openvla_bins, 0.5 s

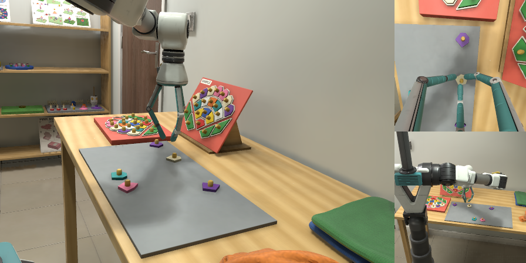R -77 12 965, -6 96 26, 100 6 1, 23, tips 0 -18 200, 15 9 200, -15 9 200. Base. Camera 1125, 6 -96 -26

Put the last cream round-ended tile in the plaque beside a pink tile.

132 144 127 128 128 128 33 128 128 128 128 128 128 128 128 128 128 128 128
